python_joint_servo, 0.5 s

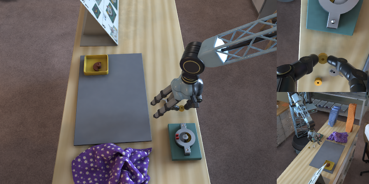R joints 30 47 31 94 -31 48 -29, 771 -117 50, 0 0 -100, 74 68 0, 18, tips 0 -22 176, 30 111 168, 0 19 178, -30 111 167. Torso joints 480. Camera 583 497 952, 33 -51 -80, -83 -56 2
arm.servo_j([0.532, 0.828, 0.539, 1.634, -0.539, 0.830, -0.507])
arm.gripper.move(0.018)
arm.move_thumb(0.000, -0.022, 0.176)
arm.move_index(0.030, 0.111, 0.168)
arm.move_middle(0.000, 0.019, 0.178)
arm.move_ring(-0.030, 0.111, 0.167)
torso.move(0.480)

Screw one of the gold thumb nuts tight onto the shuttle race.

arm.servo_j([0.652, 0.790, 0.785, 1.745, -0.693, 0.907, -1.178])
arm.gripper.move(0.003)
arm.move_thumb(0.000, -0.012, 0.173)
arm.move_index(0.030, 0.106, 0.172)
arm.move_middle(0.000, 0.006, 0.173)
arm.move_ring(-0.030, 0.099, 0.175)
